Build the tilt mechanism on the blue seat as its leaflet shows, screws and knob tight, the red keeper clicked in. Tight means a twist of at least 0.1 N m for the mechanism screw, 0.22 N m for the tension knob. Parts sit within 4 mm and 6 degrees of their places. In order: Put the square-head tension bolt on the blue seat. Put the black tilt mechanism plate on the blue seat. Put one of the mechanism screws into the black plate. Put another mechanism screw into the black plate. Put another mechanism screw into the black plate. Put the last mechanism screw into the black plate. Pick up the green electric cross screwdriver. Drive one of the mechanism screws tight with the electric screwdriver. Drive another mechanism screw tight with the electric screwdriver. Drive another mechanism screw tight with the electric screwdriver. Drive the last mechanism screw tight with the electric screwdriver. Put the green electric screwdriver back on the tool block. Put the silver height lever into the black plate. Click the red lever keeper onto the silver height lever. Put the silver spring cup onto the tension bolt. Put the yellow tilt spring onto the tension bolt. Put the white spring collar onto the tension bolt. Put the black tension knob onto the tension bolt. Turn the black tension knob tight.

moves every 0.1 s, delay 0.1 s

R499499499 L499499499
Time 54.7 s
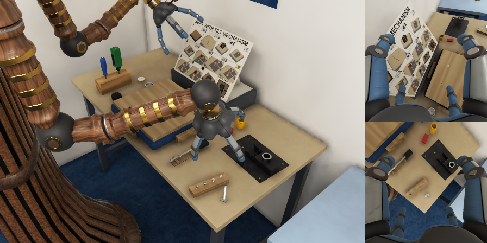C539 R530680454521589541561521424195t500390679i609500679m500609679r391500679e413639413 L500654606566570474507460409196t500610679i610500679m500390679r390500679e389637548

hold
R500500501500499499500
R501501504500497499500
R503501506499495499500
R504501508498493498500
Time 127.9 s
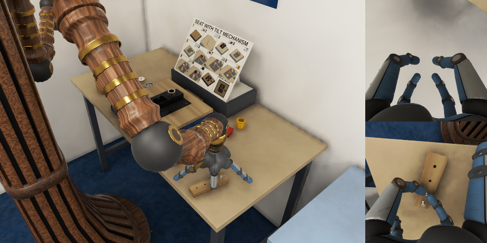C539 R527737452500600500506500600008t500487663i641500662m500514663r360500663e486615372 L332672683488567574526574438053t500536679i536500679m500464679r464500679e353656533

R497475510500503500500
R494473526500506500500
R492473538500508500500
R491474544500509500500
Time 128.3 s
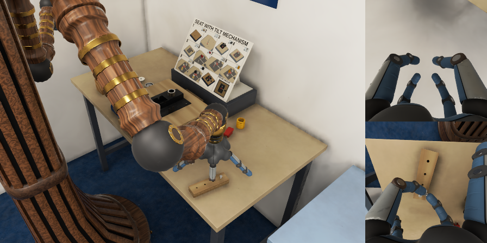C539 R526727460500600500512500599008t500487663i641500662m500514663r360500663e487615373 L332672682488567574526574438053t500536679i536500679m500464679r464500679e353656533

R490475545500510500500
R490475545500510500500
R490475545500511500500
R490476546500511500500
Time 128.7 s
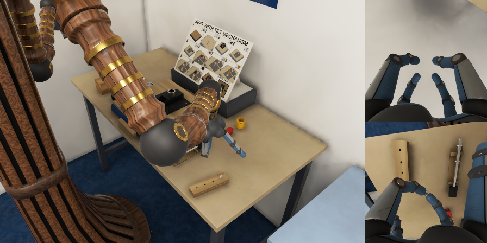C539 R522716479500600500528500596008t500487663i641500662m500514663r360500663e490622385 L332672683488567574526574438053t500536679i536500679m500464679r464500679e353656533

R489479546500511500500
R489482548500511500500
R489486549500512500500
R489490550500512500500
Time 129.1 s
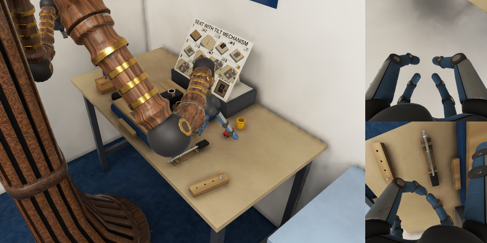C539 R517707500499600500544501590008t500487663i641500662m500514663r361500663e492631403 L332672683487567574526574438053t500536679i536500679m500464679r464500679e353656533

R489494551500511500500
R489498550500511499500
R489500549500512499500
R489500549501511499500
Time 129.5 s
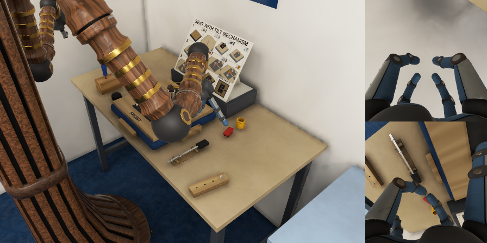C539 R512705523499600499560502580008t500487663i641500662m500514663r361500663e491637425 L332672683488567573526574438053t500536679i536500679m500464679r464500679e353656533

R490501548501510499500
R491505547501510499500e508496543
R490509547501510499500e511492543
R491514547502510498500e506493544
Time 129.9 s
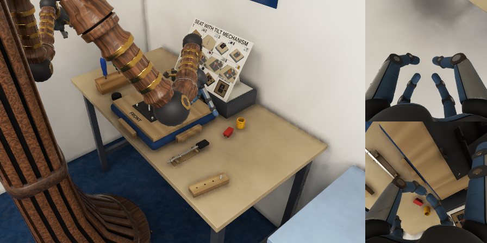C539 R508707544499600498572502569008t500487663i641500662m500514663r361500663e493637445 L332672683488567573526574438053t500536679i536500679m500464679r464500679e353656532

R492518546502510499500e502494544
R492520544502509499500e500493544
R493521538502507499500
R496522523502505499500
